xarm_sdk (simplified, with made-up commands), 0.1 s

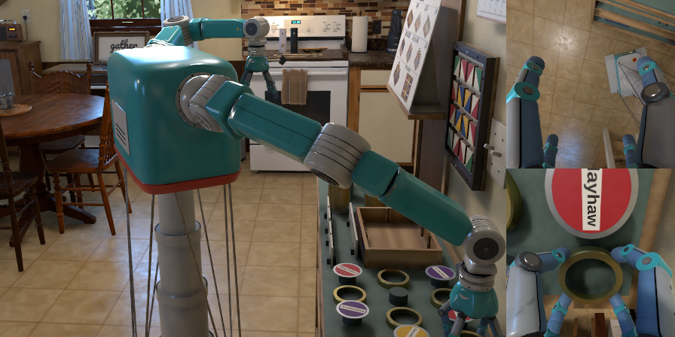R 358 -718 27, 0 1 -100, 30 -95 -1, 67, tips 0 -40 123, 40 0 123, 0 40 123, -40 0 123. L 390 342 308, 0 0 -100, 53 -85 0, 126, tips 0 73 123, 73 0 123, 0 -73 123, -73 0 123. Base. Camera -349 -1399 687, 36 87 -32, 92 -39 -2
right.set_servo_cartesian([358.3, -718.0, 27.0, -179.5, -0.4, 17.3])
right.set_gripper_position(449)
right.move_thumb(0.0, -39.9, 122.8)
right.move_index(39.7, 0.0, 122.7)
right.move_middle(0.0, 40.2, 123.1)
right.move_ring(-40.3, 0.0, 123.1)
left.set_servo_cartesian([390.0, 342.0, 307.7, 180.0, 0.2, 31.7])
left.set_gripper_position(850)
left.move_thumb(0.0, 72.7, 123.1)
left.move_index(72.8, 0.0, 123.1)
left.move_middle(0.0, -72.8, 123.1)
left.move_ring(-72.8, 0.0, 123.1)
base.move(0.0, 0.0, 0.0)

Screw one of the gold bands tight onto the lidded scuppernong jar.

right.set_servo_cartesian([357.1, -715.0, 51.7, -179.4, -0.3, 20.8])
right.set_gripper_position(350)
right.move_thumb(0.0, -28.2, 120.4)
right.move_index(22.2, 0.0, 119.2)
right.move_middle(0.0, 23.1, 119.6)
right.move_ring(-23.3, 0.0, 119.6)
left.set_servo_cartesian([389.7, 342.1, 307.8, 180.0, 0.2, 31.7])
